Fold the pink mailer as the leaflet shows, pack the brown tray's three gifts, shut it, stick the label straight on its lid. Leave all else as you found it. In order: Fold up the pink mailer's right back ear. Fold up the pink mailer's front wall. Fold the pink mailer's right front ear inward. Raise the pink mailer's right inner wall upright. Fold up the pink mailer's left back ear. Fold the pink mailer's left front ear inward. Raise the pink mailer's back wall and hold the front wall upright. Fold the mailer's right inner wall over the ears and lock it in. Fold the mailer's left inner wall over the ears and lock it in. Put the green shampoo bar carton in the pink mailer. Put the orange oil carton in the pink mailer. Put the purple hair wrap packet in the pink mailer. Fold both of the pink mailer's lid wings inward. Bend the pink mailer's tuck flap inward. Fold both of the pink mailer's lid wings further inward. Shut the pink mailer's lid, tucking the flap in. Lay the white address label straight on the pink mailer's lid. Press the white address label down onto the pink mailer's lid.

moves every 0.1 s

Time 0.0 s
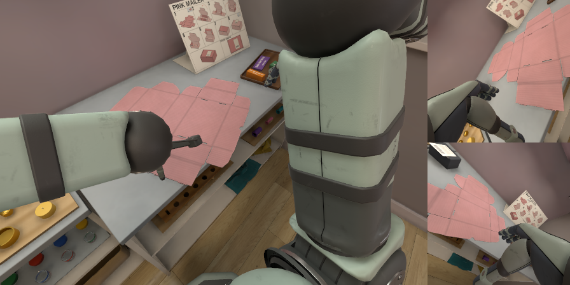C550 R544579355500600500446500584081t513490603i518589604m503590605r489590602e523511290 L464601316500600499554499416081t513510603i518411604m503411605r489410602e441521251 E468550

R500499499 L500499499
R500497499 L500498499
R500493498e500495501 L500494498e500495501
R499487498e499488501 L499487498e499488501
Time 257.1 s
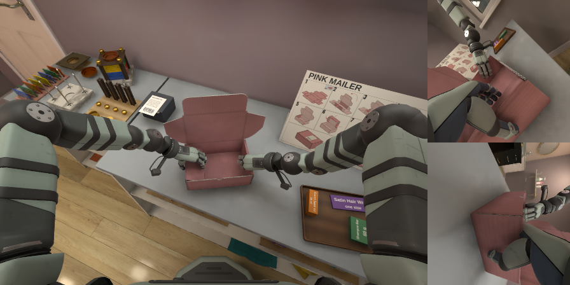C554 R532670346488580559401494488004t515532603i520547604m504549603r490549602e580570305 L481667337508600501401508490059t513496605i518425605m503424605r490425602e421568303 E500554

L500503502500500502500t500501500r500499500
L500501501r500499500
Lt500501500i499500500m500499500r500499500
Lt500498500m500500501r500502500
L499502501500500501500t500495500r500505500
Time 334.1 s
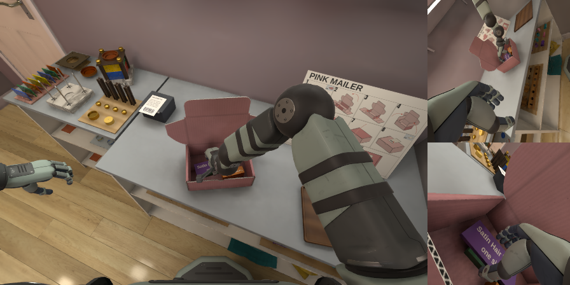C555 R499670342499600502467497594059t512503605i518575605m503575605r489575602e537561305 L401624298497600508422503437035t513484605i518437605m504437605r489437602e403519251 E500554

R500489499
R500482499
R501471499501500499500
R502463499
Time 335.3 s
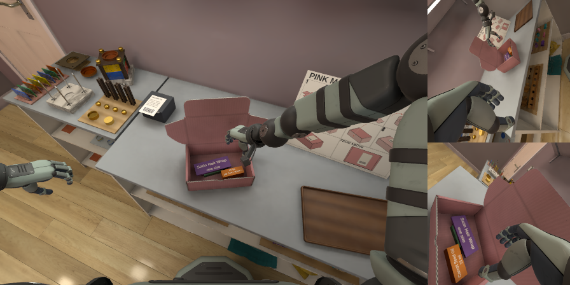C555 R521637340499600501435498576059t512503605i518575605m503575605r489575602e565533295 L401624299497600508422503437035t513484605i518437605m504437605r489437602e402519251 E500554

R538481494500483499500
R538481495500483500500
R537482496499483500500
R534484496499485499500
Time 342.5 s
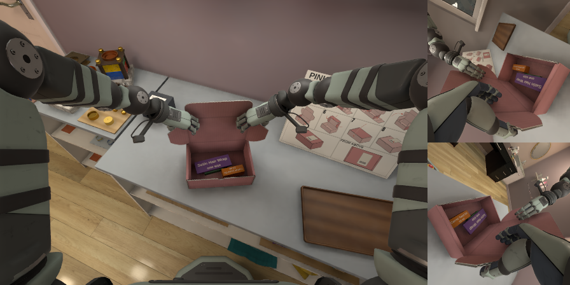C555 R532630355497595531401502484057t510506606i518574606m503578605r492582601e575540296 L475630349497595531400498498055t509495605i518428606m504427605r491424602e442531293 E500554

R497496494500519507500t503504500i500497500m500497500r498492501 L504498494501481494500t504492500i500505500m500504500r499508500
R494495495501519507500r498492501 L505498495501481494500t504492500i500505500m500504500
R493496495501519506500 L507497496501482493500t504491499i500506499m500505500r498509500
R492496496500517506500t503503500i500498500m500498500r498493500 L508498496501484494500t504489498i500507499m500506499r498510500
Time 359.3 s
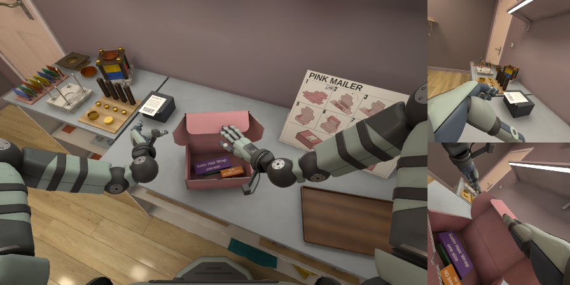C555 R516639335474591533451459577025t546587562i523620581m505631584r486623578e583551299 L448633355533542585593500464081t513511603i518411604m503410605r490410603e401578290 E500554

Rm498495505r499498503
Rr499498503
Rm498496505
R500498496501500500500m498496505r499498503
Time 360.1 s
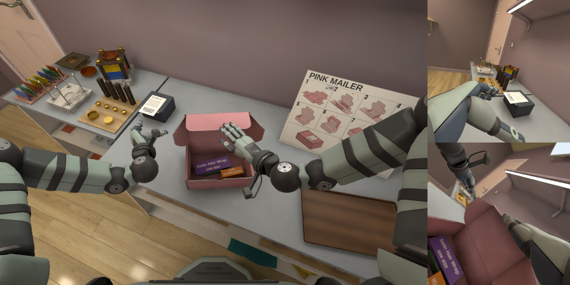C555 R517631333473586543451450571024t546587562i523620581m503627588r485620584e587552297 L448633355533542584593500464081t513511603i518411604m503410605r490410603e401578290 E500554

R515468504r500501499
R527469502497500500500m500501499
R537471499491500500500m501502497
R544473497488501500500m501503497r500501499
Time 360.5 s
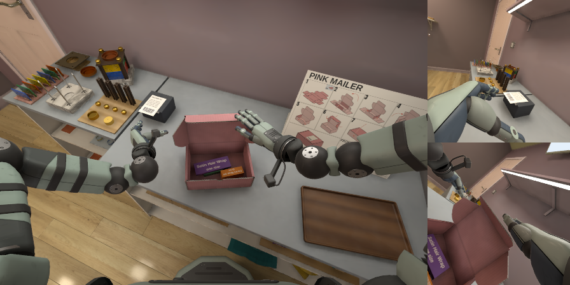C555 R529619334474589537451455575024t546587562i523620581m503627587r485621583e594536284 L448633355533542584593500464081t513511603i518411604m503410605r490410603e401578290 E500554

R545475496488501500500m501502498
R540480498490503502500
R532485501493505504500
R522492505496508508500
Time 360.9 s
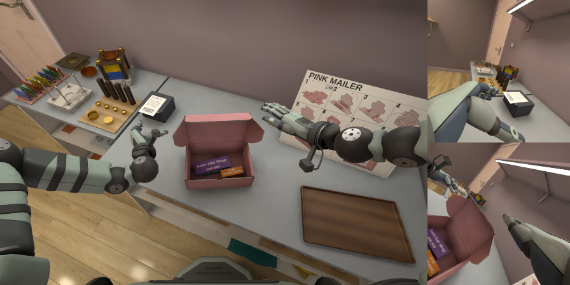C555 R545611334471592526458463583025t546587562i523620581m503629586r485622582e600526267 L448633355533542585593500464081t513511603i518411604m503410605r490410603e401579290 E500554

R514499508498511510500
R510502510499513511500
R508502510500514512500
R507502509500514512500
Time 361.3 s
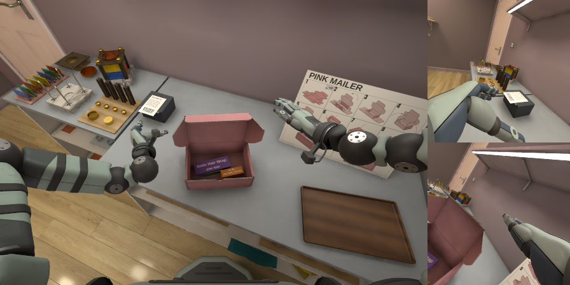C555 R549612338461587531481460589025t546587562i523620581m504629586r485622582e605530266 L448634355533542584593500464081t513511603i518411604m503410605r490410603e401578290 E500554

R508503509500514512500
R508503509500514512500
R507502509500513512500
R507502509500513512500
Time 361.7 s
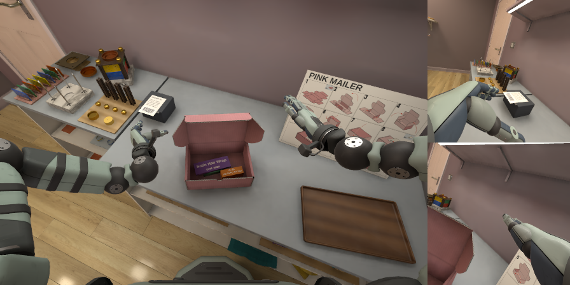C555 R552613343453579539506459591025t546587562i523620581m504629586r485622582e608536268 L448633355533542584593500464081t513511603i518411604m503410605r490410603e401578290 E500554

R507503509500514512500
R507503509501514512500
R508503509501513512500
R508502509500513512500
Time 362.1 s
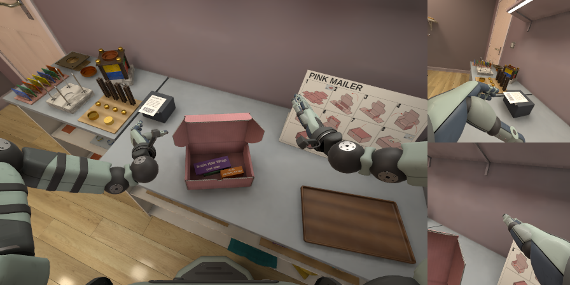C555 R555614348448570549532463587025t546587562i523620581m504629586r485622582e610543271 L448633355533542584593500464081t513511603i518411604m503410605r490410603e401578290 E500554

R507502508500514512500
R506503508500514512500
R506503509500513512500
R507502509500513512500
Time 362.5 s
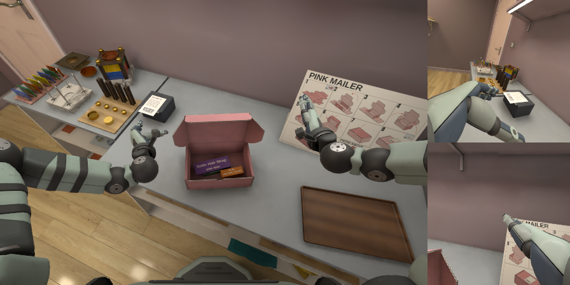C555 R558615353447561559555471579025t546587562i523620581m504629586r485622582e610546274 L448633355533542584593500464081t513511603i518411604m503410605r490410603e401578290 E500554

R507502509500514512500
R507502509500514512500
R506503509500513512500
R506503509500513512500
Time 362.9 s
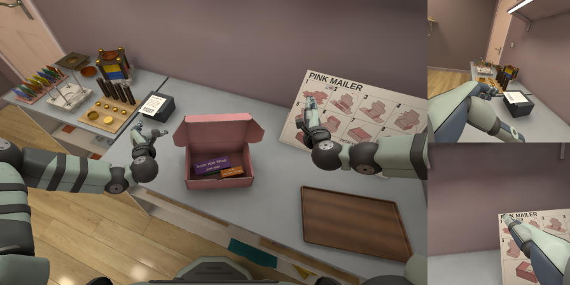C555 R561616358449552569573484566025t546587562i523620581m504629586r485622582e609549278 L448633355533542584593500464081t513511603i518411604m503410605r490410603e401578290 E500554

R506502508500514512500
R506502508500513511500
R506502508500512511500
R505501506500509508500
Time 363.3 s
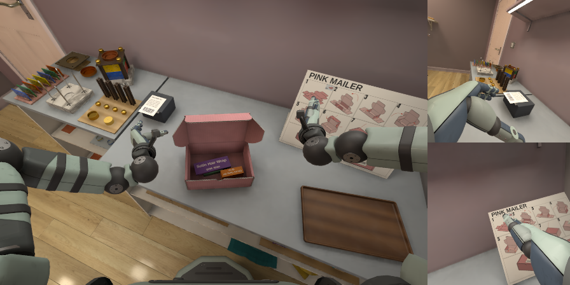C555 R563617362455544578586498551025t546587562i523620581m504629586r485622582e609554280 L448633355533542584593500464081t513511603i518411604m503410605r490410603e401578290 E500554

R504501503500507505500
R502500501500504503500
hold
hold
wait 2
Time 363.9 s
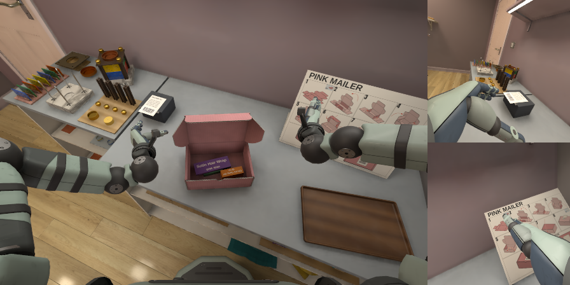C555 R564617363457543580588501547025t546587562i523620581m504629586r485622582e609557281 L448633355533542585593500464081t513511603i518411604m503410605r490410603e401578290 E500554

Rt502499501i499499502
Rt514487508i498495507m500495505r501498501
Rt519464523i497481517m500487511r502492508
Rt504439536i496475519m500478515r503486512
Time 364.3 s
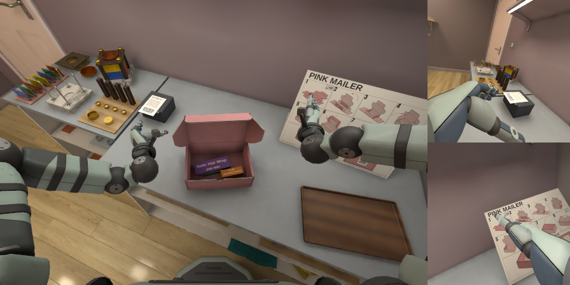C555 R564618363457543579588501547034t563568575i520610592m504621593r486617586e609557281 L448633355533542584593500464081t513511603i518411604m503410605r490410603e401578290 E500554

Rt470424536i497475516m500473514r503480514
Rt450433522i498485508m500477508r503477513
Rt457457507i499492504m500483505
Rt480481499m500490502r501490504
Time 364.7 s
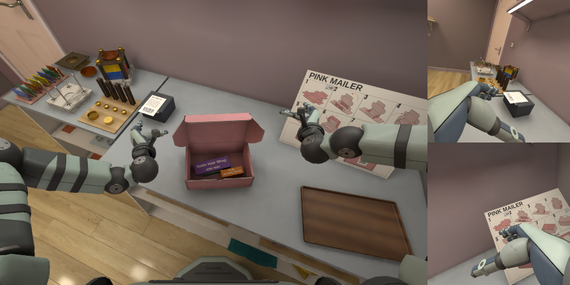C555 R564617363457543579588501547081t518495605i518590604m504593605r489593601e609557281 L448633355533542584593500464081t513511603i518411604m503410605r490410603e401578290 E500554

Rt492491498r500495502
R499502499t496496499
R497509501
R494518504
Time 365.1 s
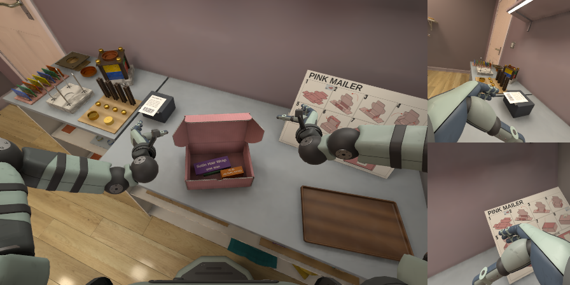C555 R563620364457543579588501547081t513489603i518589604m504590606r489590602e608558282 L448633355533542585593500464081t513511603i518411604m503410605r490410603e401578290 E500554

R490527508
R489530508
R491524506
R494515502
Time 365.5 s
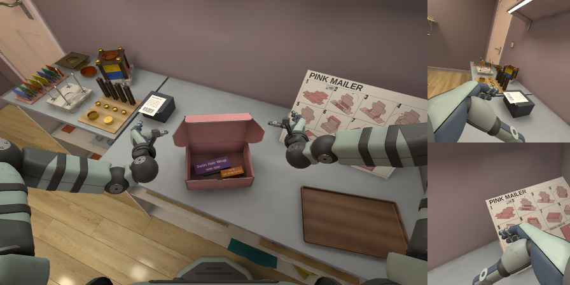C555 R559631367457543579588501547081t513490603i518589604m504590606r489590602e601562290 L448634355533542584593500464081t513511603i518411604m503410605r490410603e401578290 E500554

R497506500
hold
hold
hold
hold
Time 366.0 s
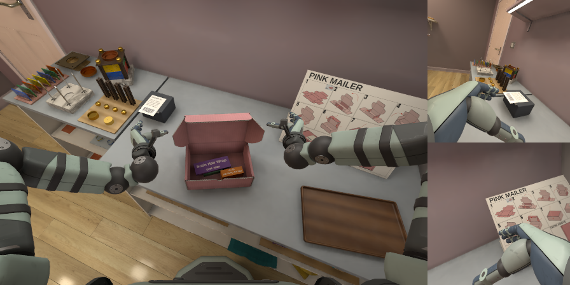C555 R559632367457543579588501547081t513490603i518589604m504590606r489590602e599563292 L448633355533542584593500464081t513511603i518411604m503410605r490410603e401578290 E500554

hold
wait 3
R496499494 L506498497
R490499489 L513497495
R484499484501499500500 L521498492500501500500
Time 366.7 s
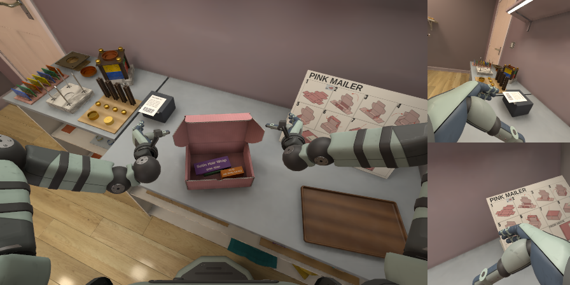C555 R557632365457543580588501547081t513490603i518589604m504590606r489590602e600563292 L450633355533542585593500464081t513511603i518411604m503410605r490410603e403577292 E500554

R480499482501497500500 L524499490500503500500
R477499484500493500500 L523499490500507500500
R477500488500489500500 L521499493500511500500
R478500493500486500500e454464518 L518499497500515500500
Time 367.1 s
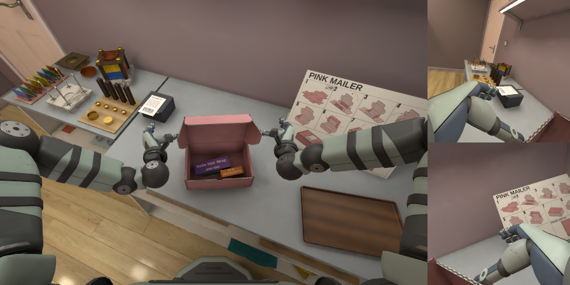C555 R547632359450542575583500556081t513490604i518589604m504590606r489590602e592558295 L460633352541542581589500455081t512510603i518411604m503410605r490410603e409574296 E500554

R481499498500485500500e449468516 L515499500500516500500
R487499501500487500500 L511499501500513500500
R492499501500491500500t500498499 L508499500500509500500
R496499500500495501500t500497499 L505500499t501503499
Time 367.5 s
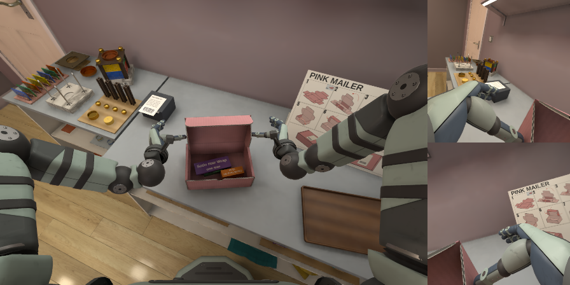C555 R542632358437543565571500570081t512491604i518589604m504590606r489590602e575548300 L466632352555542572579500439081t512509604i518411604m503410605r490410603e406575293 E500554

hold
Rt502497499
Rt502496499 Lt501504499
hold
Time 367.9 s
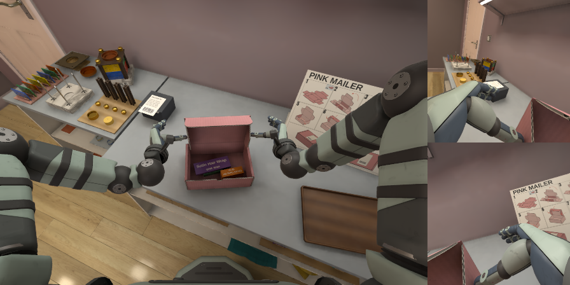C555 R541632359435542564570501571081t511490603i518589604m504590606r489590602e573548301 L466632352556542571579500438081t512510603i518411604m503410605r490410603e405575293 E500554

Rt503497499
Rt503497499
hold
R499500499500496500500t501507502i500494501m500496500r500497500 L502500499500504500500t501497501i500503501m500504500r500504500
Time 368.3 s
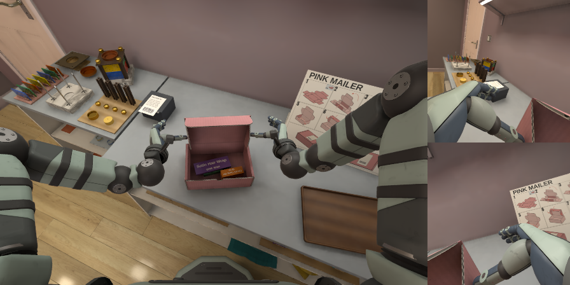C555 R541632359435542563570501572081t513489603i518589604m504590606r489590603e573548301 L467632353556542571578500438081t512511603i518411604m503410605r490410603e405575293 E500554

R496500501500489500500t500510502i500492501m500495500r500495500 L505500501500511500500t500495501i500505501m500505500r500505500
R493500502500484500500i500493501 L506500502500516500500m500505500
R492500503500483500500i500495500m500496500r500496500 L506500503500518500500t500495500i500505500m500505500r500504499
R493500503500483500500t500503500i500495500m500496500r500496500 L507500503500518500500t500494500i500505500m500505500r500504500
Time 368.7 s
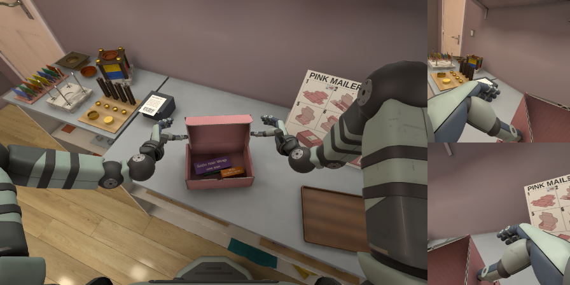C555 R538632359422543547552501586069t512500605i518580605m504584605r489584603e567550303 L470632354571542556562500421074t513504604i518418605m504417605r490416602e399575288 E500554

R493500502500482500500m500496500r500496500 L508500502500518500500t500494500m500505500r500504500
R493499501500482500500t500502500i500495500m500496500r500496500 L509499502500518500500t500494500i500505500m500505500r500505500
R492499500500483501500t500502500i500495500m500495500r500496500 L508499501500518500500t500494500i500504500m500505500
R492499500500483501500i500495500m500495500r500496500 L508499500500517500500t501494500i500504500m500505500r500504500
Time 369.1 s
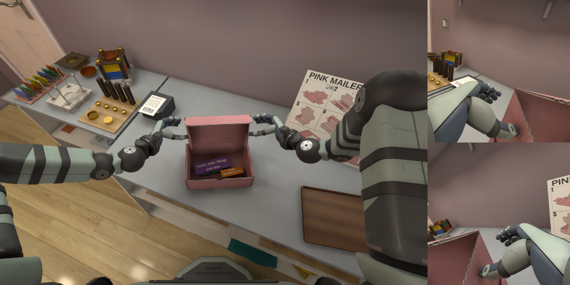C555 R534632359413542524527501596059t511504605i518573605m504578605r489579602e568554304 L473632354584542535539500408061t512497604i518424605m504423605r490421602e396572286 E500554

R492500500501482500500t501501499i500495500m500495500r500496500 L508499500500517500500t501494500i500505500m500505500r500505500
R493500499501482500500t501501499i500495500m500495500r500496500 L508499500500518500500t501494500m500505500r500505500
R493500499500483500500t501502500i500495500m500495500r500496500e510513501 L508499500500518501500t501494500i500505500m500505500r500505500
R495499498500487500500t501504500i500495500m500495500r500496500e511510500 L507499499501514501500t501495500i500505500m500505500r500505500
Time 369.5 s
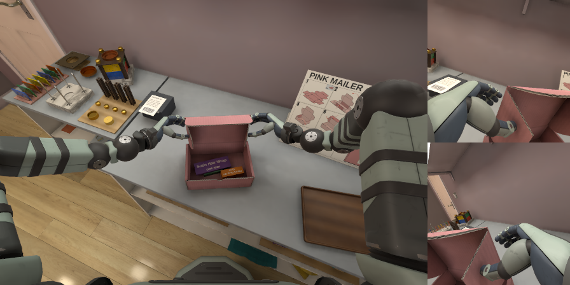C555 R531632358410543501502500600051t511507604i517568605m504573605r489574602e571559304 L477632354590543513514500401049t512491604i518429605m504429605r490427602e397570286 E500554

R497499497500493500500t501505500i500495500m500495500r500496500 L504499497500507500500t501495500i500505500m500505500r500505500
R495499496i500495500m500495500r500496500 L505500496500502500500i500505500m500505500r500505500
R490499497t501504500i500495500m500495500r500495500 L509499497t500496500i500505500m500505500r500505500
R487499499t501504500i500495500m500495500r500495500 L512500500i500505500m500505500r500505500
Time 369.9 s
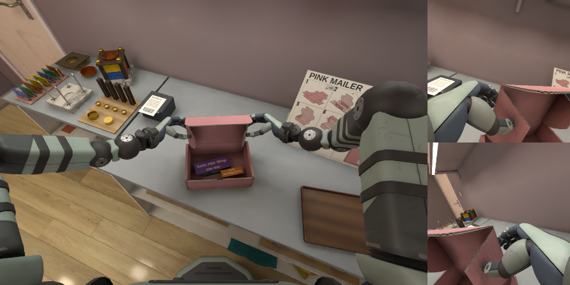C555 R528632358410543498498500600040t511512604i517562605m504567606r489569602e571559305 L479633353590542509510500401038t512486604i518435605m504435605r490433602e399570288 E500554

R487499501t501504500i500495500m500495500r500495500 L513500502t501497501i500505500m500505500r500505500
R489499501t501504500i500495500m499495500r500495500 L513500503t501497501i500505500m500505500r500505500
R490499501t501499500i500495500m499495500r500495500 L512499503t501502500i500505500m500505500r500505500
R490499501i500495500m500495500r500494500 L510499502i500506500m500505500r500505500
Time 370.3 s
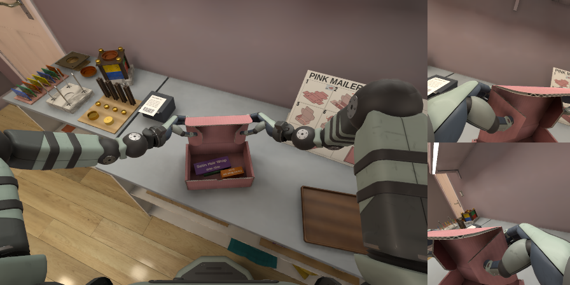C555 R524632358410543498498500600031t511515604i517556605m503561606r489563603e568559305 L484633355590543509510500401030t512483604i518441605m504441605r490439602e402570290 E500554

R491500502i500495500m500494500r500494500 L509499502t501504500i500506500m500505500r500505500
R493500502i500494500m500494500r500494500 L508499502i500506500m500505500r500505500
R494500501i500494500m500494500r500494500 L506499503i500506500m500505500r500505500
R494499502i500494500m500494500r500494500 L505499503i500506500m500505500r500505500
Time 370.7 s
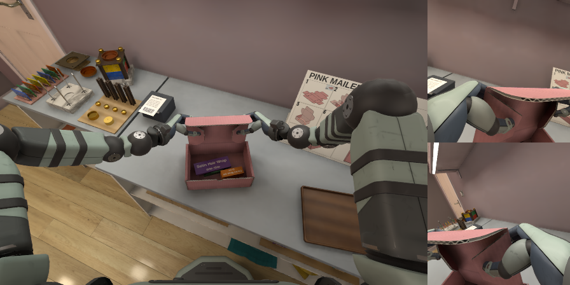C555 R521632360410543498498500600026t511512604i517550606m503553606r489556603e566559305 L486633356590543509510500401026t511486604i518448606m504447605r490445602e404570292 E500554

R495499502i500499500m500494500r500494500 L505499502i500500499m500505500r500505500
R496500502m500494500r500494500 L504500502i500498500m500505500r500505500
R498500502m500494500r500494500 L502500502m500505500r500505500
R499500502m500494500r500494500 L501499502t501493499i500503499m500501499r500506500
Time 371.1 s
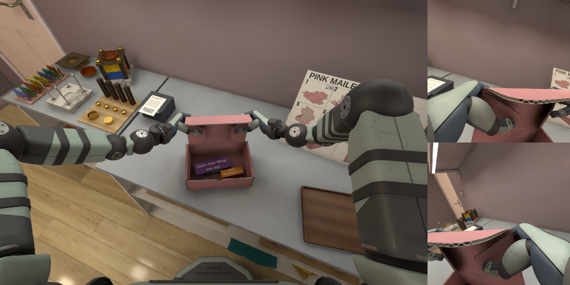C555 R520632361410543498498500600023t511512604i517549606m503547606r489548603e566559306 L487633358590543509510500401025t512487604i518447606m504452606r490451602e406570293 E500554

R500500502t501504500i500498499m500498499r500493499 L501499502t502481497i500510497m500502498
R500499501t502514499i500492498m500498498r500494499 Lt503472493i499515495m500504497
R500499501t503525495i499487495m501495496 L500500501t503473492i499513495m500506497r500505498
Rt503530491i499485493m501493496r501496498 Lt502480493i499514495m500508498r500506497
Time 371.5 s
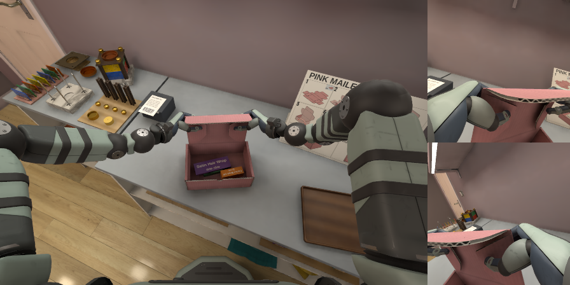C555 R519632362410543498498500600006t513524603i517542604m504543604r489543602e565560306 L488633358590542509510500401005t513472603i517455604m504454603r490455602e406571293 E500554

Rt502523492r501494497 Li499515494m500508498r501507497
Rt502520493i500486494m500491497r501494497 Lt501481493i499515494m500508498
Rt502520493i501485494m500490497r501495498 Lt502478492i498516494m501509497r501505498
Rt502521492 Lt500484495i496511496m501506498r500503499
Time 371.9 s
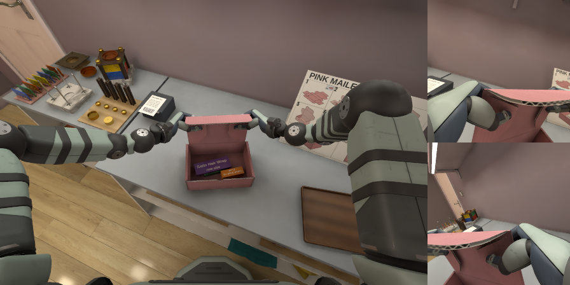C555 R520632362410543498498500600004t513524603i516540604m502541604r490542602e565560306 L487633358590542509510500401004t513474604i519458605m504457605r490457602e406571294 E500554

Rt502522492i500487494 Li497510496r500502499
Rt502523491m502493496 Lm500505498
L501500499500500500500r500503499
hold
Rt501512497i500494497m501496498r500498499 Lt500491498i499505498m500502499r500501500
Rt500499500i499500500m499500500r500499500 Lt500499500i499500500m500500499r501500500
Ri500501500r500501500 Lt500501500i500499500m500499500r500499500
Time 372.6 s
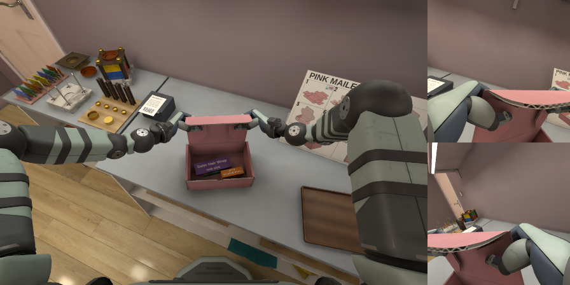C555 R520632362410543498498500600006t512522604i517540604m502541605r490542602e566560306 L487633359590542509510500401007t513476604i518457605m504457605r490457602e406571294 E500554

Rm500501500 Li500499500m500499500r500499500
Rt500500499i500501500m500501500r500502500 L501499499t500500499i500499500m500499500r500498500
R500500499i500501500m500502500r500502500 Lt500501500i500498500m500498500r500498500
Rt500496500i500506500m499506500r500506500 Lt500504500i500494500m500494500r500494500
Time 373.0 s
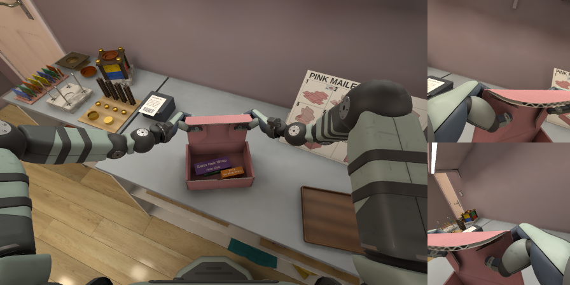C555 R520632362410543498498500600010t512520603i517542604m502543605r490544602e566560306 L488633359590542509510500401011t513478604i519455605m504455605r490455602e406571294 E500554

Rt500494501i500513500m500513500r499510500 Lt500507500i500484500m500488500r500488500
Rt500490501i500519500m501518500r500514501 Lt500511500i499481499m500486500r500490500
Rt501487500i500519500m500516500r500515501 Lt500514500i499483500m500485501r500488500
Rt501485500i500515501m501514501r500515500 Lt500516499i499488500m500487500r500487500
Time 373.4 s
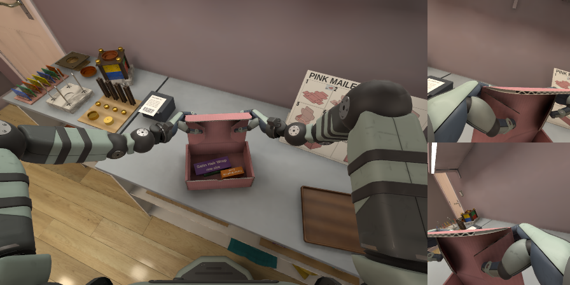C555 R520632362410543498498500600040t512508604i517562604m502561605r489559603e565560306 L487633359590542509510500401041t513491604i518436605m504439605r490441602e406571294 E500554

Rt501487499m501509500r500511500 Lt500513499i500494501
Rt501491499 Lr500492500
Rr500503500 Lm499498500
Rt501499500 Lt501500500
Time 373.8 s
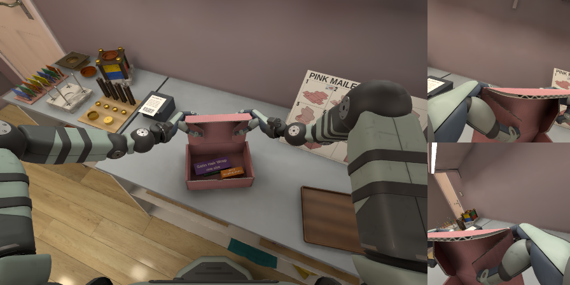C555 R520632362410543498498500600058t513497603i517568605m503568605r489568603e565560306 L488633359590542509510500401057t512501603i518431606m503432605r490432602e406571294 E500554

Rt501502501 Lt501498501
Rt501504501 Lt501496501
Rt501505501 Lt501495501
Rt501505501 Lt501495501
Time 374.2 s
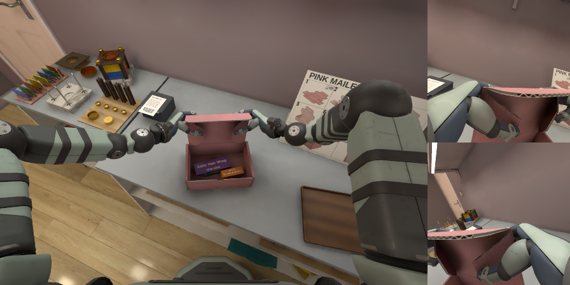C555 R520632362410543498498500600055t513501604i517568605m503568605r489568602e565560306 L488633359590542509510500401053t513498604i518431606m503432605r490431602e406571294 E500554

Rt500505500 Lt501495501
Rt500505500 Lt500495500
Rt500505500 Lt500496500
Lt500497500
